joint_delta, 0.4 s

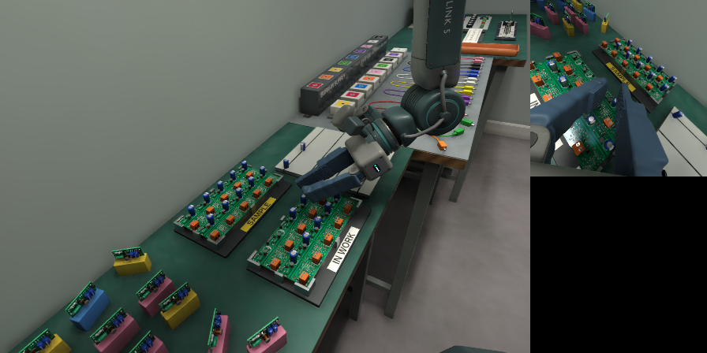R joints 1 65 124 137 64 -7, 549 146 65, 59 61 -53, 72 -69 1, 19. Torso joints 316. Base. Camera 285 518 424, 57 -57 -59, -75 -65 -9

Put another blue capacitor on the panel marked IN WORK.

R558502399349429579500 B500500500
